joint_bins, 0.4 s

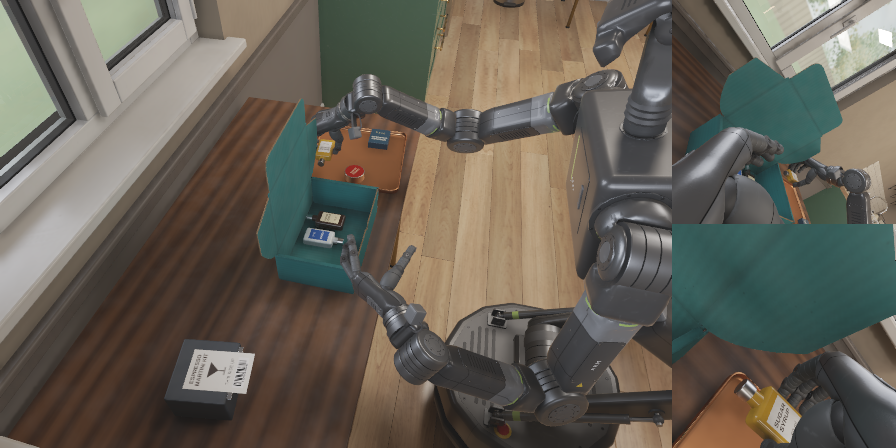R joints 61 18 -27 81 16 -84 10, 682 -218 806, 7 -20 -98, 99 13 5, 39, tips 16 17 124, 21 72 126, 4 71 125, -13 71 121, -27 67 110. L joints 13 12 20 117 93 -68 40, 459 173 906, 1 -99 13, -100 0 3, 96, tips 15 12 123, 21 -106 124, 4 -106 125, -13 -107 122, -28 -104 102. Torso joints 172. Base. Camera 387 760 1590, 18 -66 -73, -97 -25 -2

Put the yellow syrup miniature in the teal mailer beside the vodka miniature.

116 137 131 167 147 114 115 65 128 128 128 128 128 128 128 128 128 128 128 128 128 128 128 128 128 128 128 128 128 128 255 128 128 128 128 128 128 128 128 128 128 128 128 128 128 128 128 128 128 128
